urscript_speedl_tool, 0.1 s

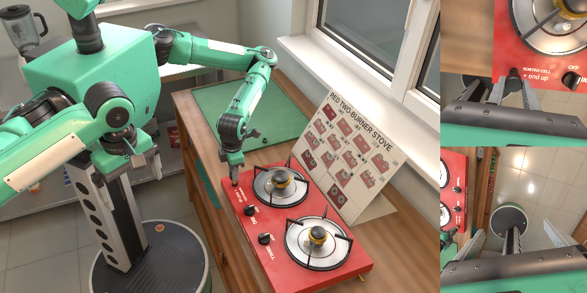R -215 573 549, 0 100 1, -73 0 -69, 110. L -7 930 943, 0 100 0, 28 0 -96, 31. Base. Camera 1055, -4 65 76, 100 6 0

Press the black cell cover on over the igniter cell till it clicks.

speedl(in_tool([0.000, 0.000, 0.000, 0.00, 0.00, 0.00]), a=5) # right
rq_move(0) # right
speedl(in_tool([0.000, 0.000, 0.000, 0.00, 0.00, 0.00]), a=5) # left
rq_move(206) # left
set_base([0.000, 0.000, 0.00])
